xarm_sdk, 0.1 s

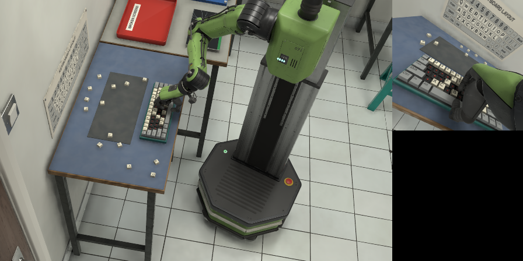R 286 -370 39, 2 2 -100, 28 -96 -1, 13, tips 18 27 107, 17 67 110, 7 43 74, -10 40 66. Base. Camera 1401 170 1517, -58 -21 -79, -46 88 10
arm.set_servo_cartesian([285.7, -370.1, 39.1, -179.3, -1.1, 16.0])
arm.set_gripper_position(115)
arm.move_thumb(17.7, 27.1, 106.7)
arm.move_index(16.9, 67.1, 109.6)
arm.move_middle(6.6, 43.3, 74.2)
arm.move_ring(-10.3, 40.2, 65.9)
base.move(0.0, 0.0, 0.0)

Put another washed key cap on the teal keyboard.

arm.set_servo_cartesian([302.0, -398.8, 48.0, -182.4, 0.7, 9.5])
arm.set_gripper_position(186)
arm.move_thumb(16.7, 22.1, 106.7)
arm.move_index(16.9, 72.1, 107.6)
arm.move_middle(6.6, 43.3, 74.3)
arm.move_ring(-10.3, 40.2, 66.0)
base.move(-0.1, 0.0, 0.0)
